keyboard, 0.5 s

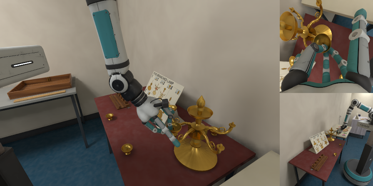R 85 334 419, 62 78 -7, -77 62 12, 1, tips 0 -7 145, 100 -32 140, 6 7 147, -6 7 148, -89 -29 145. Base. Camera 544, -3 40 92, 100 7 0

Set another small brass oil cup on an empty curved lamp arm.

> f8 w1 x1
